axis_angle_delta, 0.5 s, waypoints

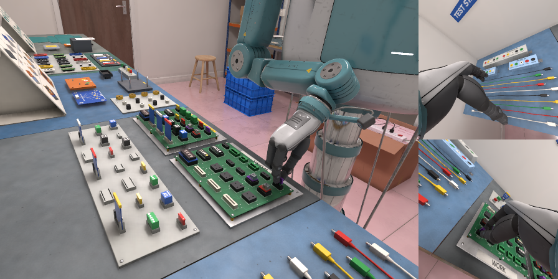R 318 -119 38, 8 -7 -99, 80 -59 11, 0, tips 16 40 124, 17 53 125, 6 45 62. L 491 113 307, 0 0 -100, -100 0 0, 96, tips 15 12 123, 21 -106 124, 4 -106 125. Base. Camera 801 -83 356, -82 -33 -47, -40 91 5

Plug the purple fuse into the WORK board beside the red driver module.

right position: 0.0 0.0 0.4; rotation: -0.52 0.79 -0.32 0.2; thumb: 0.1 1.0 -0.3; index: 0.2 -1.1 -0.4; middle: 0.0 0.0 0.0
left position: 0.0 0.0 0.0
base: 0.0 0.0 0.0
